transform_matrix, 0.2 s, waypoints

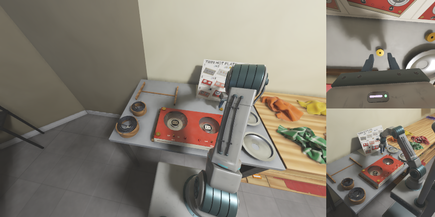R 612 -182 42, -2 1 -100, 11 -99 -1, 40. Base. Camera 2 163 633, 65 11 -75, 17 -99 0
matrix: 0.994 0.108 -0.015 0.612 0.108 -0.994 0.008 -0.182 -0.014 -0.010 -1.000 0.042; gripper: 0.040
base: 0.000 0.000 0.000

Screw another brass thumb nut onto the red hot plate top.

matrix: 0.993 0.115 -0.006 0.613 0.115 -0.993 0.009 -0.183 -0.005 -0.010 -1.000 0.041
